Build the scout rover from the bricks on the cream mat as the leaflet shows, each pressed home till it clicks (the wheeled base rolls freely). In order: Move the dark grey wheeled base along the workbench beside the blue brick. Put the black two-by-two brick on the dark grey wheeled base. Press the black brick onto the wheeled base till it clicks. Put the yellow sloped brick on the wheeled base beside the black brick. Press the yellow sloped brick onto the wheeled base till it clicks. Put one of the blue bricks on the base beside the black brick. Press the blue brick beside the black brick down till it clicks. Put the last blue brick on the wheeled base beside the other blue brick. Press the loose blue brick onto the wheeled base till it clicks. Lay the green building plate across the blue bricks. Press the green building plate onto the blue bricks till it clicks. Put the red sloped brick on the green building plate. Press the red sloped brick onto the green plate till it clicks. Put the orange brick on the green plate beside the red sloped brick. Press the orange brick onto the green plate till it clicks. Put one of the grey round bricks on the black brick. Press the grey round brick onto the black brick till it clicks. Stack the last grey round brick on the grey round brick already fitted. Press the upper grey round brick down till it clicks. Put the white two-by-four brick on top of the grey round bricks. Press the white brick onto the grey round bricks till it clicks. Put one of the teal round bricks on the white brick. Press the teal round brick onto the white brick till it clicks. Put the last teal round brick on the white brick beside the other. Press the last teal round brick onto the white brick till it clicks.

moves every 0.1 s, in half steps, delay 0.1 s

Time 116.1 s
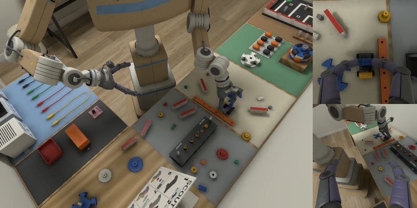C560 R466659374575555536533516407126t500426646i500574647e372622382 L572712366533589468431500428027t500522630i500478631e537651445

hold
L500500503
hold
hold
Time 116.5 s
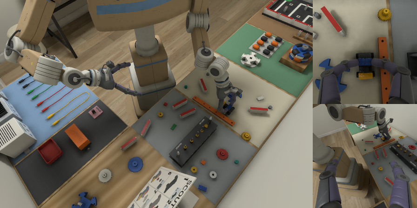C560 R466659374575555536533516407126t500426646i500574647e372622382 L572713366532589468430499428027t500522630i500478631e537651446

L500498503500498500500
L500498506500496500500
hold
hold
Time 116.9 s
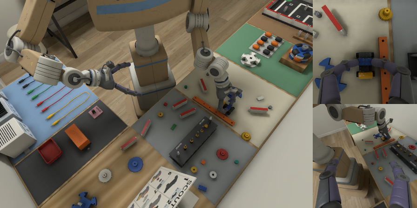C560 R466659374575555536533516407126t500426646i500574647e372622382 L572713366533589468432499427027t500522630i500478631e536651446

L501500501
L501502501
hold
L500502503
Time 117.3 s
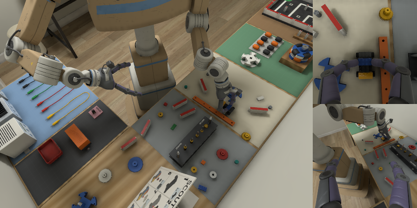C560 R466659374575555536533516407126t500426646i500574647e372622382 L572714366533589468432499427027t500522630i500478631e536651446

hold
L499500501i500507497
L499500499t500495498i500508496
L499500499t500496499i500507497
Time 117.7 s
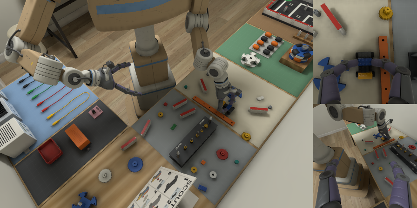C560 R466659374575555536533516407126t500426646i500574647e372622382 L571714366533589468432499427027t500522630i500478630e536651445

Li500508497
Lt500495498i500510496
Lt500494498i500511495
Li500512495
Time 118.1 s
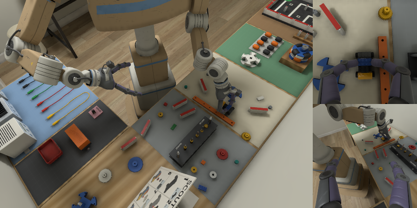C560 R466659374575555536533516407126t500426646i500574647e372622382 L571714366533589468432499427027t500522629i500478630e536651445

Lt500493497i500513494
hold
hold
hold
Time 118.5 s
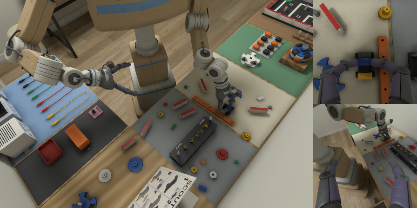C560 R466659374575555536533516407126t500426646i500574647e372622382 L571714366533589468432499427026t500521629i500478630e536651445

L501496501t500496499i500508497
L503496503t500499500i500501500
L503496503t500502500i500498500
L503494503t500504500i500497500
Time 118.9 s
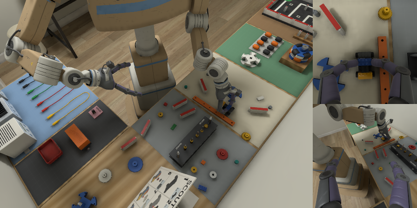C560 R466659374575555536533516407126t500426646i500574647e372622382 L571714366533589468432499427030t500523630i500477630e536651445

L501482501t500503500
L500472503
L500480503t500501500i500499500
Li500499500
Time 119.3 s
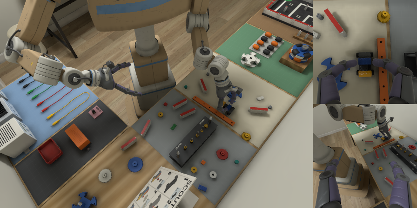C560 R466659374575555536533516407126t500426646i500574647e372622382 L571710366533589468432499427034t500525630i500475630e537651445

L501496501t500501500
hold
Lt500495500i500505500
L506498503501500499500
L507498502
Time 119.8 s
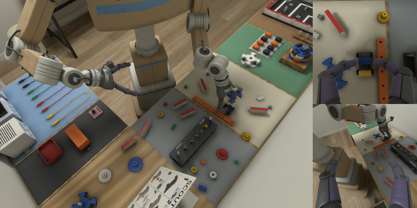C560 R466659374575555536533516407126t500426646i500574647e372622382 L572710366533589469432500427028t500522630i500478630e537651445

Lt500498500i500505500
L503498503t500498500i500505500
Lt500498500i500505500
Lt500497500i500505500
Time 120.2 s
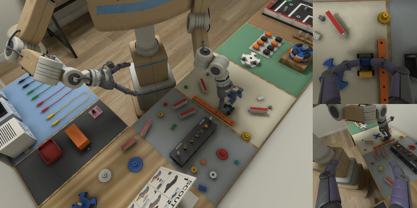C560 R466659374575555536533516407126t500426646i500574647e372622382 L572710366533589469432500427021t500520630i500482630e537651444

Lt500496500i500505500
Lt500496500i500505500
Lt500496500i500505500
Lt500496500i500505500
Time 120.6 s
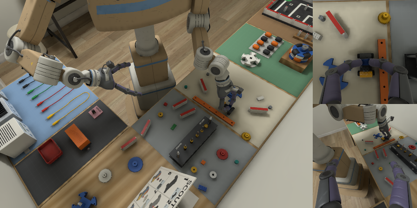C560 R466659374575555536533516407126t500426646i500574647e372622382 L572710366533589469432500427011t500516630i500488630e537651444

L500502503t500496500i500505500
L500508503t500496500i500505500
L500512503t500496500i500504500
L500512503t500496500i500503500
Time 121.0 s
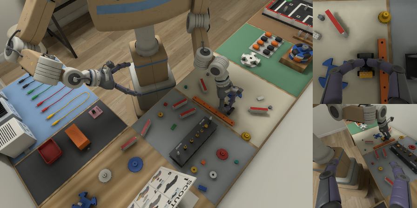C560 R466659374575555536533516407126t500426646i500574647e372622382 L572712366533589469432500427000t500511630i500494630e537651444

L501516504t500497501
L501522504t500497501
L501528504
L501530507t500498502
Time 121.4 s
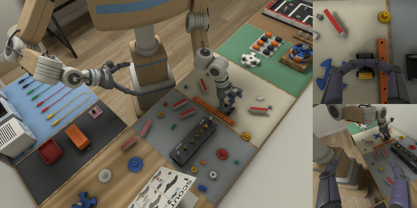C560 R466658374576555536533515407126t500426646i500574647e372622382 L572712365534588468432500427000t500507628i500494628e536650444

L501530510
L501528510t500502502i500500502
L501518510t500497499i500508497
L503504509t500493496i500514493
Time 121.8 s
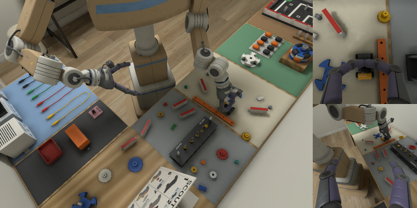C560 R466659374575555536533516407126t500426646i500574647e372622382 L572713365533589468431499427000t500506627i500493627e536651444

L504488507t500491496i500516492
L503478506
L501480504t500490494i500516490
L498490504
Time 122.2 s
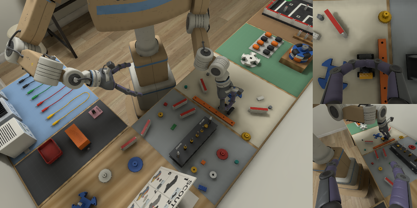C560 R466659374575555536533516407126t500426646i500574647e372622382 L572710366533589469432500427000t500506628i500495628e537651444

Lt500489494i500517489
hold
hold
Lt500489493e508500500
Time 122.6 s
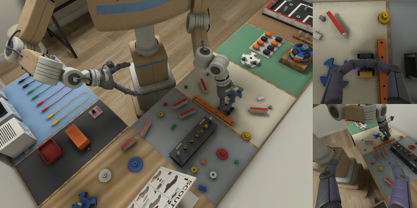C560 R466659374575555536533516407126t500426646i500574647e372622382 L572710366533589469432500427000t500506628i500495629e537651444

Lt500492494i500514490e538506509
Lt500496497i500508495e562508517
L503498503t500500499i500502499e569504515
Lt500502500i500499500e566500515
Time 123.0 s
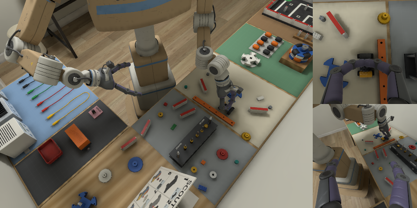C560 R466658374575555536533516407126t500426646i500574647e372622382 L572710366534589469432501427000t500507629i500495629e548652447

Le560496512
Le556494511
Li500501499e548492507
Lt500495497i500507495e542490504
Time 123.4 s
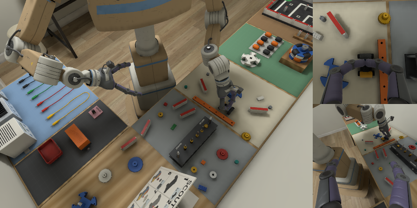C560 R466659374575555536533516407126t500426646i500574647e372622382 L572710366534589469432501427000t500508629i500494629e561651450

L503486503499502501500t500499498i500503497
L507468505499504501500t500510501i500489501
L522454509499520501500t500522502i500478503
L543444514499540501500t500522503i500476503
